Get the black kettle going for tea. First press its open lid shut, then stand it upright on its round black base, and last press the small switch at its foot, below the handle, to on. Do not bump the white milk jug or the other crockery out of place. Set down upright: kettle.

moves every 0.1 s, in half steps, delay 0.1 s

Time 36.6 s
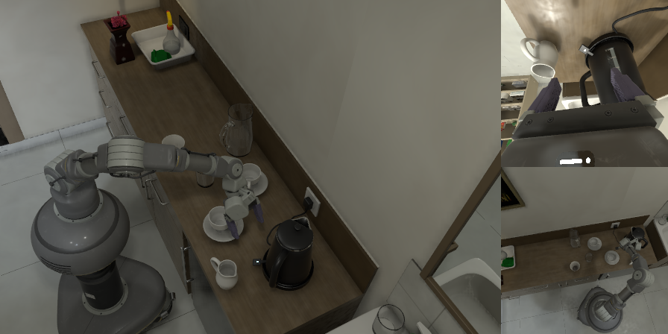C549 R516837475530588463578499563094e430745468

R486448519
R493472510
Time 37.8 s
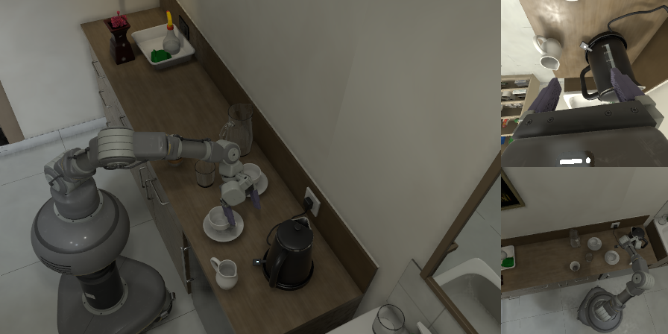C549 R513827479529588464578500563094e425740470

done
